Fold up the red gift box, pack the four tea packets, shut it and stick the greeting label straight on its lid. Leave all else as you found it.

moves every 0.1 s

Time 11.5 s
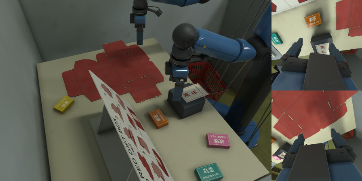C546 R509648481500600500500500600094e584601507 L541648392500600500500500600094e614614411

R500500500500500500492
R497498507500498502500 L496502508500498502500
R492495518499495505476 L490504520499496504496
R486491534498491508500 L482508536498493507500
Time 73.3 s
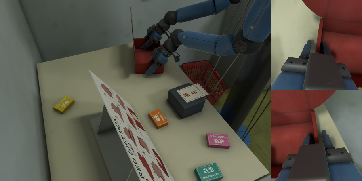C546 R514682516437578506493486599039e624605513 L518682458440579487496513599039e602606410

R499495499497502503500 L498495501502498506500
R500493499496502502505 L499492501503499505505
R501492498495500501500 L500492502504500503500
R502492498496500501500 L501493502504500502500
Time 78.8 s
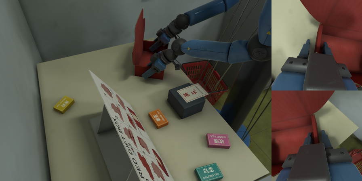C546 R527680508437576513520500598041e634602519 L515680453437577513520500598045e612605401

R500500500
hold
hold
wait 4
R500499500 L500499500
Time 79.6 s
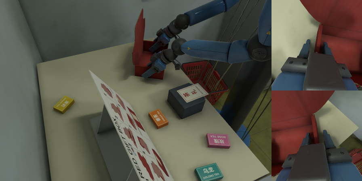C546 R527680508437577513520500598045e634603519 L515680453437577513520500598045e612605401

hold
hold
hold
R500496500 L500496500
R500491500 L500490500
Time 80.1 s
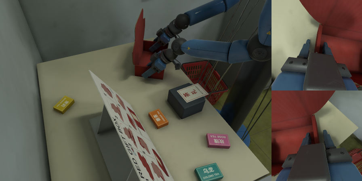C546 R527679508437577513520500598045e634602519 L515679453437577513520500598045e612605401

R501485500 L501483500
R501480500 L501478500
R500477500 L500475500
R501475500500500499503 L499472499500499500503
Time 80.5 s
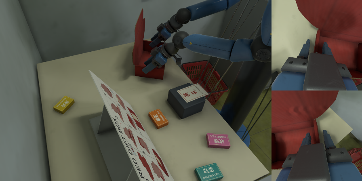C546 R527671508437577513520500598045e637602520 L515670453437577513520500598045e615605399

R506471501500499497500 L496466493501495499500
R513466502499498494508 L492458486501491498505
R522461504498496490500 L488452480501486498500
R530460506498493486513 L486450475502483498504
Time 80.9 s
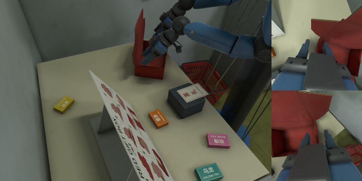C546 R533656509444582510517500599053e643600520 L512652447438578506507499600050e615605399

R534459506498492484500 L484451472502481497500
R533461505498493485500 L482454469501481497503
R526470504499495488500 L479462463501481497500
R517480504499497491500 L475472456501481497504
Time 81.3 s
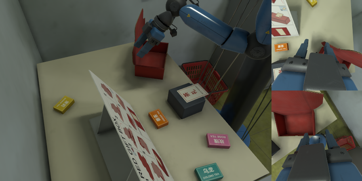C546 R546640511462592502506500600058e648598516 L505633433442581491479496598057e608606404

R508490502500498495500 L472479452502481497500
R502497501500499498503 L471481450502481497503
R500500500 L471482450501481497500
L471482450501481497503
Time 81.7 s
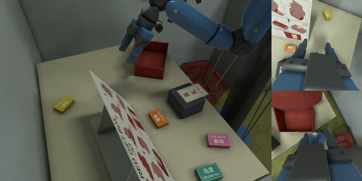C546 R549637512466594501504500600060e647598515 L492624412450584478453494588064e594605408

L472482449501481497500
L472482450501481498504
L472482450501481498500
L473482450501482497503
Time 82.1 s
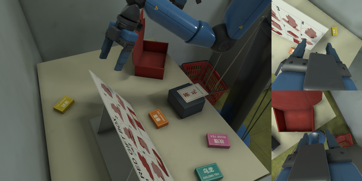C546 R549637512466594501504500600061e647598515 L480616390461586468429495571071e575600406

L473482451502482497500
L474485452502481497503
L476498456501482497500
L478512460501482498504
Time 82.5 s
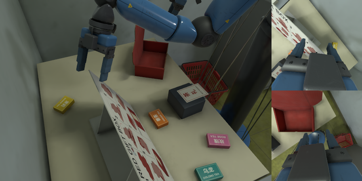C546 R548637512466594501504500600061e647598515 L468611369476589461412498548077e556590400

L481528464501482498500
L484537469501483498500
L488533477501487498500
L491523485501492499500
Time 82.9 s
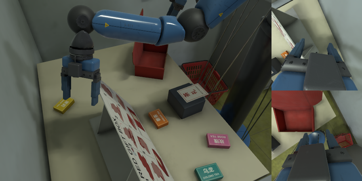C546 R548637512466594501504500600061e647598515 L461625355490590458403501525081e545581394

L496512493501496500500
hold
hold
hold
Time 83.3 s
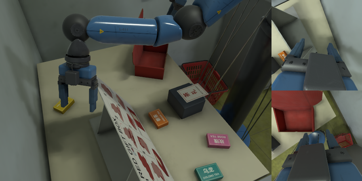C546 R548637512466594501504500600061e647598515 L460628353492591459402501521081e543579393

hold
hold
B501500496
B505500483
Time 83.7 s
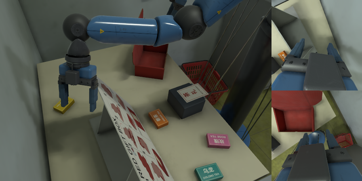C546 R549637512466594501505500600061e647598515 L460628354491591459402500522081e543579393

B509499465
L498500501 B513498449
B516497441
B517498439
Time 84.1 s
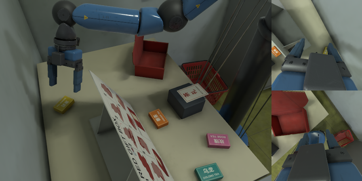C546 R552637523466594506518500598061e649598513 L441628379485591461406500535081e529579407

B515498443
B511498453
B507499469
B503500488
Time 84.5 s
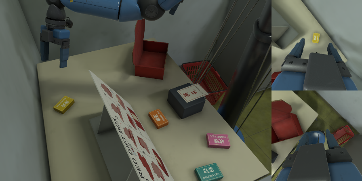C546 R556638536468594510532501595061e651598510 L426628409480591463412501548081e518579423

hold
hold
hold
hold
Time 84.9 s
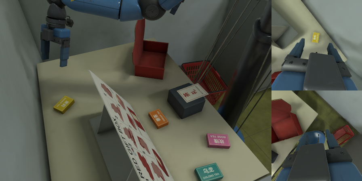C546 R557637535468594511532500595061e652598510 L427628408480591463412500548081e518579423

hold
hold
hold
hold
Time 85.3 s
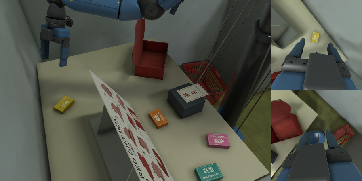C546 R556637535468594511532500595061e651598510 L426628409480591463412500548081e518579423

hold
R500501500 L500501500
R500506500e500506500 L500506500e500506500
R500512500e500513500 L500512500e500513500
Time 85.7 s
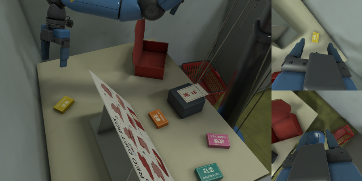C546 R557638535468594511532500595061e652599510 L426628408480591463412500548081e518580423

R500517500e500519500 L500517500e500519500
R500521500e500521500 L500521500e500521500
R500526500e501521500 L500526500e500522500
R500525500e501520500 L500525500e500521500
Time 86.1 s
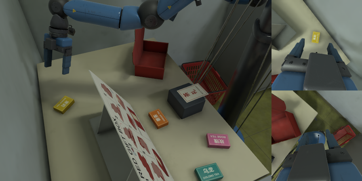C546 R556648535468594511532500595061e652608510 L426639408480591463412500548081e518589423

R500521500e500520500 L500521500e500520500
R501520500e500520500 L500519500e500520500
R501520500e500520500 L500520500e500521500
R500520500e500521500 L500520500e500521500
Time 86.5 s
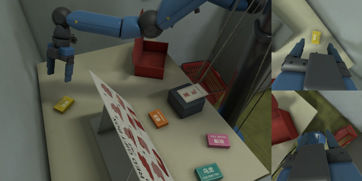C546 R557658535468594511532500595061e652617510 L426648408480591463412500548081e518598423

R500520500e500521500 L500520500e500521500
R500520500e500521500 L500520500e500521500
R500521500e500521500 L500521500e500521500
R500521500e500521500 L501521500e500521500
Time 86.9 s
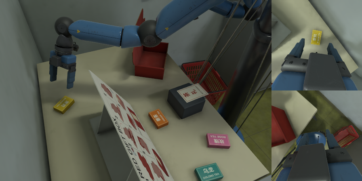C546 R556667535468594511532500595061e652626510 L426658408480591463412500548081e518607423

R500520500e500520500 L501520500e500521500
R500519500e500520500 L500519500e500520500
R500519500e500520500 L500519500e500520500
R500517500e500520500 L500516500e500520500
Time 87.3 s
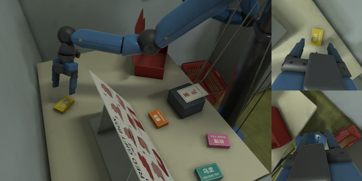C546 R556676535468594511532500595061e652635510 L426667408480591463412500548081e518616423

R501512500e499520500 L500512500e500519500
R501505500
R500501500
hold
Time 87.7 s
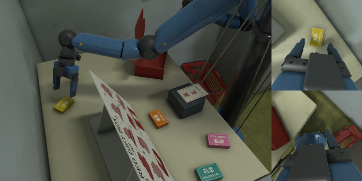C546 R556679535468594511532500595061e651640510 L426669408480591463412500548081e517621423

hold
hold
L498512496500499500500
L495524492500499500497
